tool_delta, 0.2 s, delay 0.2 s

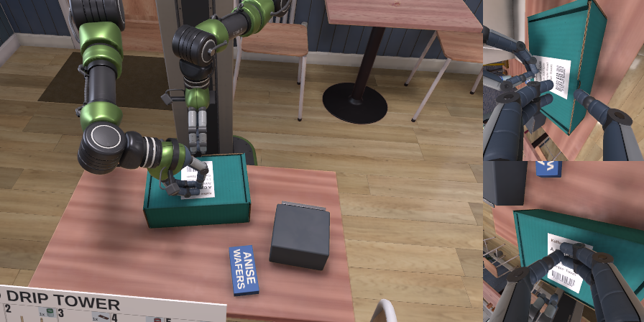R -89 640 496, 40 91 14, -86 42 -29, 0, tips 0 -8 143, 12 3 145, -12 3 146. L -90 628 610, 3 76 -65, -6 65 76, 30, tips 0 24 145, 12 -23 146, -12 -23 146. Base. Camera 742, 2 74 67, 100 -2 0

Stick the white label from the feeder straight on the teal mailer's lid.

R461497516500500500501t500509497i500494497m500494497 L434526439515521502522t500512500i500489500m500488500 B500500500
